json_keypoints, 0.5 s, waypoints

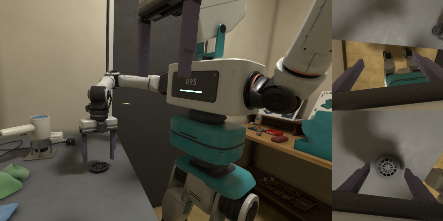R 376 -243 42, -1 0 -100, -100 -1 1, 91. L 358 102 379, 0 0 -100, 0 -100 0, 128. Base. Camera 562 374 351, -63 -76 -16, -77 63 7
{"right": {"points": [377.4, -243.2, 161.7, 432.0, -242.2, 41.3, 320.8, -243.7, 42.2]}, "left": {"points": [358.2, 102.1, 498.9, 358.1, 28.1, 378.9, 358.1, 176.1, 379.0]}, "base": [0.0, 0.0, 0.000]}

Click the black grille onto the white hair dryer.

{"right": {"points": [375.7, -243.3, 135.1, 411.4, -243.3, 15.2, 340.2, -243.6, 15.1]}, "left": {"points": [358.4, 101.7, 500.0, 358.4, 27.7, 380.0, 358.5, 175.7, 380.0]}, "base": [0.1, -0.1, 0.000]}
